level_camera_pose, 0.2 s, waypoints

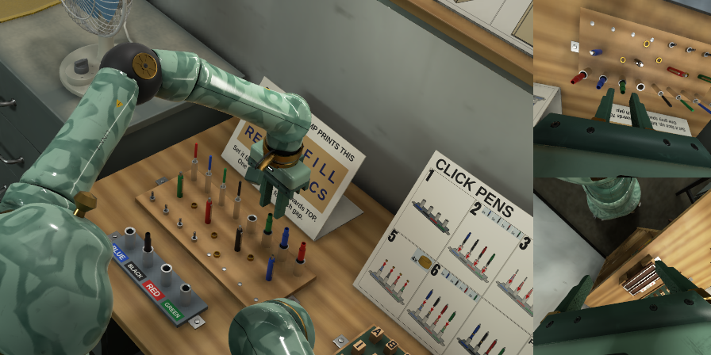R 79 915 511, 0 100 0, -21 0 98, 110. L 118 1038 1045, -2 100 0, -67 -1 74, 28. Base. Camera 1159, 7 68 73, 99 -10 0
R520729378500600500479500598110 L530760511498600500433499574028 B500500500

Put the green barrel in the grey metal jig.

L529760511499600500433499574028
